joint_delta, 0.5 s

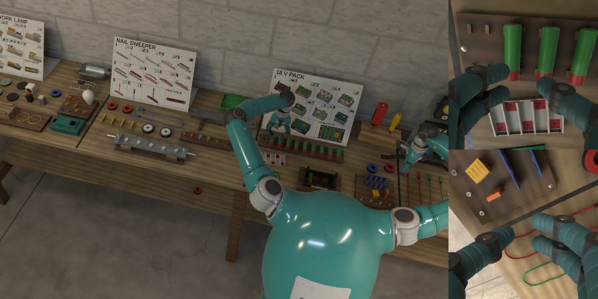R joints 100 89 -63 115 -73 96 -105, 424 -300 166, 0 0 -100, 91 -41 0, 15, tips 0 -17 145, 12 16 147, -12 16 147. L joints 110 64 -91 85 -77 82 -47, 559 244 69, -2 3 -100, 0 -100 -3, 23, tips 0 21 146, 12 -20 147, -12 -20 147. Torso joints 437. Base. Camera -785 262 1485, 64 11 -76, 23 -97 6

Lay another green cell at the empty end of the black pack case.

R500500500500500500500501t500500500i500500500m500500500 L484505509457510491449500t500500500i500500500m500500500 B500500500
